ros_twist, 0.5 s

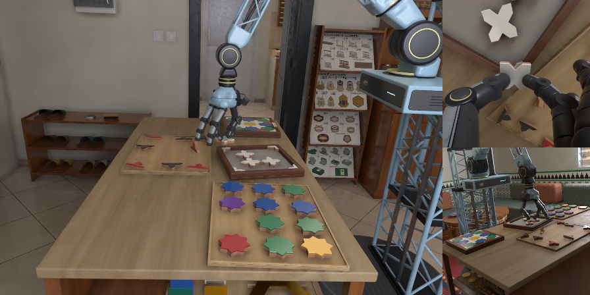R 673 -10 87, 0 0 -100, 74 67 0, 18, tips 0 -22 176, 30 95 176, 0 19 179, -30 99 175. Base. Camera 680 1173 466, 0 -94 -34, -100 -2 4

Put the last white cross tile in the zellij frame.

twist: {linear: {x: -0.213, y: 0.041, z: -0.009}, angular: {x: 0.00, y: 0.00, z: 0.39}}
gripper: {position: 0.003}
thumb: {thumb_x: 0.000, thumb_y: -0.010, thumb_z: 0.004}
index: {index_x: 0.000, index_y: 0.000, index_z: 0.000}
middle: {middle_x: 0.000, middle_y: 0.014, middle_z: 0.008}
ring: {ring_x: 0.000, ring_y: 0.000, ring_z: 0.000}
cmd_vel: {linear: {x: 0.000, y: 0.000}, angular: {z: 0.000}}
